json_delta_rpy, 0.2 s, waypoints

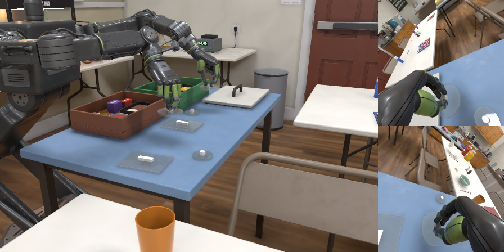R 576 -143 111, 1 -1 -100, 79 -62 2, 6, tips 15 36 124, 23 55 125, 6 58 125, -10 41 61, -22 40 55. L 632 180 114, 2 0 -100, -99 -13 -2, 7, tips 15 -39 124, 24 -61 125, 6 -60 125, -10 -41 58, -22 -41 53. Base. Camera 888 -1142 417, -23 91 -34, 97 24 -1

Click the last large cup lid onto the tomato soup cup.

{"right": {"position": {"x": -59.4, "y": 10.1, "z": 9.0}, "rotation": {"roll": 0.2, "pitch": 0.7, "yaw": -6.0}, "grip": 0.00, "thumb": {"thumb_x": 0.7, "thumb_y": 6.4, "thumb_z": -1.9}, "index": {"index_x": -0.5, "index_y": -2.1, "index_z": -0.8}, "middle": {"middle_x": -0.2, "middle_y": -3.6, "middle_z": -1.4}, "ring": {"ring_x": 0.0, "ring_y": 0.0, "ring_z": 0.1}, "little": {"little_x": 0.3, "little_y": 0.0, "little_z": 0.0}}, "left": {"position": {"x": -45.3, "y": 9.8, "z": 12.8}, "rotation": {"roll": -0.2, "pitch": 0.5, "yaw": 3.0}, "grip": 0.00, "thumb": {"thumb_x": 2.2, "thumb_y": -19.7, "thumb_z": -8.1}, "index": {"index_x": -1.0, "index_y": 9.2, "index_z": -3.2}, "middle": {"middle_x": -0.3, "middle_y": 7.4, "middle_z": -3.3}, "ring": {"ring_x": -0.1, "ring_y": -0.1, "ring_z": -0.2}, "little": {"little_x": 0.2, "little_y": -0.4, "little_z": -1.0}}, "base": {"forward": -0.2, "left": 0.1, "turn_left": 0.0}}
